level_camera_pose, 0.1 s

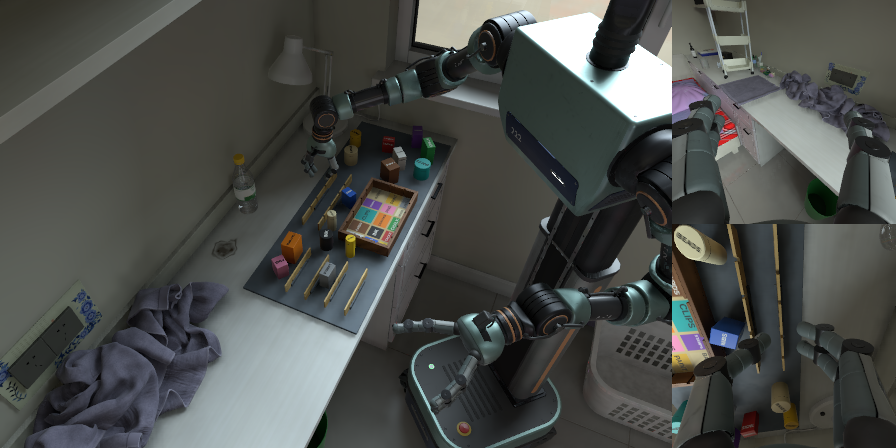R -63 1085 1184, -8 100 4, -90 -9 42, 27, tips 0 -23 145, 12 22 147, -12 22 147. L 131 814 411, -92 19 -33, -34 0 94, 126, tips 0 75 145, 12 -74 147, -12 -74 147. Base. Camera 1210, -1 74 67, 100 1 0
R484771546492600504410491542027t500500500i500500500m500500500 L533703353408519467466500594126t500500500i500500500m500500500 B500500500

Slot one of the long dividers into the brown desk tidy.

R484774546492600504410491542028 L533704353
